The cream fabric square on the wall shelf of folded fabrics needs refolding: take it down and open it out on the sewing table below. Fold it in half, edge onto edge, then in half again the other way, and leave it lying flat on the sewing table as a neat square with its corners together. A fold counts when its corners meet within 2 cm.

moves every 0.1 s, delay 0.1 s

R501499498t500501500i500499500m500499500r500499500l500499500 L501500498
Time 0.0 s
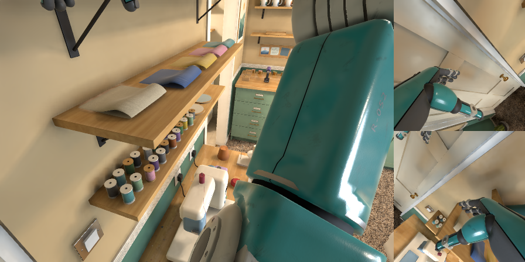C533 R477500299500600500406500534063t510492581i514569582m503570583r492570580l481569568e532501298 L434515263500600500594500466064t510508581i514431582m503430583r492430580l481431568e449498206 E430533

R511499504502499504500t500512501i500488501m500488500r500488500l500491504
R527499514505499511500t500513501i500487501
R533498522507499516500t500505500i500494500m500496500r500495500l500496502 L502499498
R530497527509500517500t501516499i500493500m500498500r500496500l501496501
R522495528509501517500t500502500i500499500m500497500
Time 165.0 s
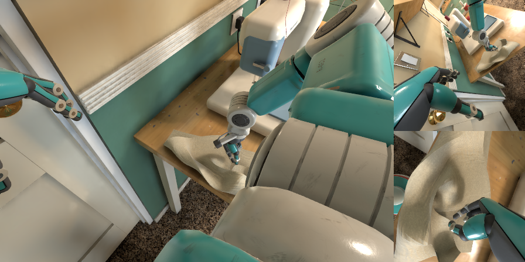C552 R523618317528578444464563569001t510522581i511539581m504528547r494526542l486526538e547535311 L465537276500600500466500406064t510508581i514431582m503430583r492430580l481431568e428531227 E445552

R501501497r500500501
hold
hold
R502500495
R503501492
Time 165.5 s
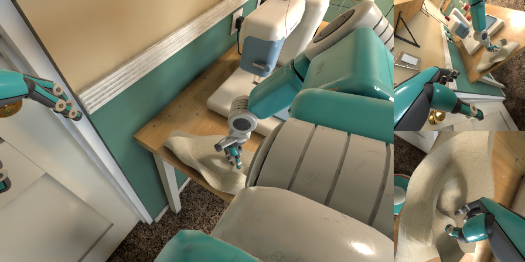C552 R523619316528578444465563569011t510516582i510545583m504529549r494526544l486526539e548536311 L465537276500600500466500406064t510508581i514431582m503430583r492430580l481431568e428531227 E445552

R504501490
R505500490
R505499489
R505499490
R503499493
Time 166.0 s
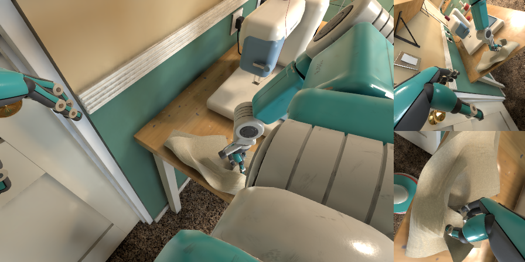C552 R525620312528578444465563570011t510516582i510545583m504529549r494526544l486526539e547534311 L464537276500600500466500406064t510508581i514431582m503430583r492430580l481431568e428531227 E445552

hold
hold
hold
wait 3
R501499498t500505500i500495500
hold
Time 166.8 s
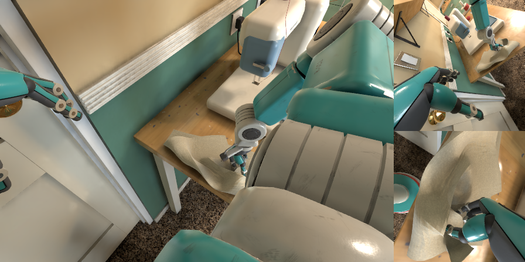C552 R526620311528578444464563569011t510516582i510545583m504529549r494526544l486526539e547534311 L465537276500600500466500406064t510508581i514431582m503430583r492430580l481431568e428531227 E445552

Ri500495500
Rt500504500i500495500
Rt500504500i500495500
Rt500504500i501494500
Rt500504500i501494499
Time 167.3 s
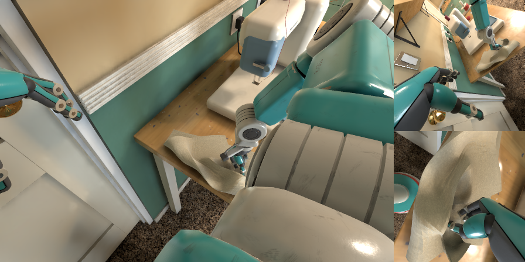C552 R526620311528578444465563569000t510523582i510537583m504529549r494526544l486526539e547534311 L464537276500600500466500406064t510508581i514431582m503430583r492430580l481431568e428531227 E445552

Rt500504500i501494499
Rt500505500i501495498
Rt500506500
R500498498t500507499
Rt500508499
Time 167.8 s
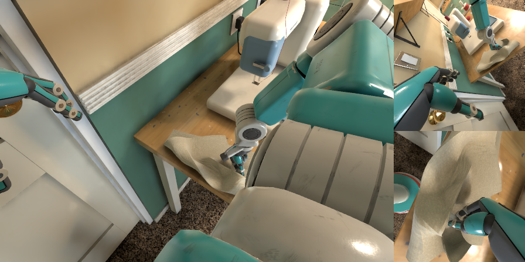C552 R526619311528578444465563569000t510525583i511535583m504529549r494526544l486526539e547534311 L464537276500600500466500406064t510508581i514431582m503430583r492430580l481431568e428531227 E445552

Rt500508498i500496499
Rt501511497i501494498
Rt502517494i502488495m500500498r500500498l500500499
R501498499t503521492i503484493l500500498
Rm500500498
Rt501520492m500500498r500500498l501500498
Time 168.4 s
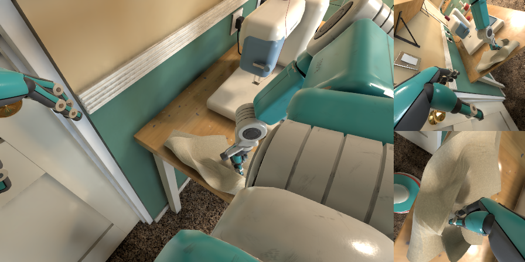C552 R526619311528578444465563569000t511528583i512535583m504529548r494526542l486526538e547533311 L464537276500600500466500406064t510508581i514431582m503430583r492430580l481431568e428531227 E445552

Rm500500498
Rm500500498r500500498l500500498
Ri503484493m500500498
Rm500500498r500500498 L506509500502500499500
Rm500500498l500501499 L515527503506500498500
Rm500500498 L522539505509500497500
